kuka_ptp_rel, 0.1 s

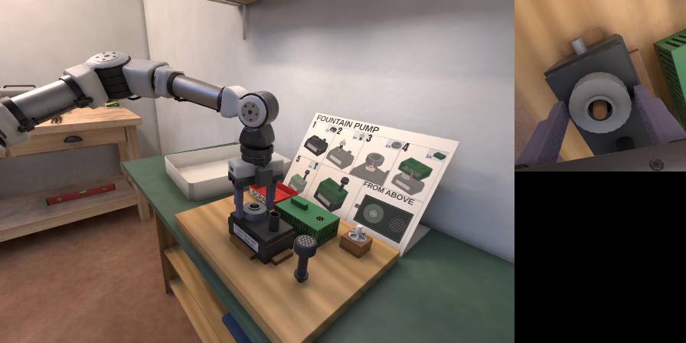R joints -23 112 100 89 68 81 -144, 759 -203 958, 0 0 -100, 99 -16 0, 65. Torso joints 618. Base. Camera 465 -595 1259, 56 73 -39, 81 -59 4

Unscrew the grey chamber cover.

PTP_REL {A1 -0.03, A2 -0.27, A3 -0.34, A4 0.03, A5 0.33, A6 0.26, A7 3.01}
